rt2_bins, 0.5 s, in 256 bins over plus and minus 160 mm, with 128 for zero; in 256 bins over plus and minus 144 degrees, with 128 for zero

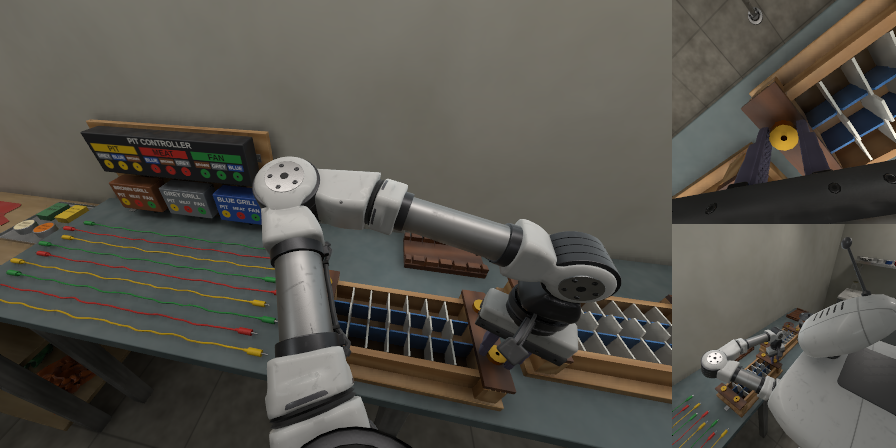R 504 -218 960, 0 0 -100, 41 91 0, 29. Base. Camera 254 16 1409, 77 15 -63, 19 -98 0

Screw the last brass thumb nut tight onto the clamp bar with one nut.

0 128 128 126 128 128 118 255 128 128 128
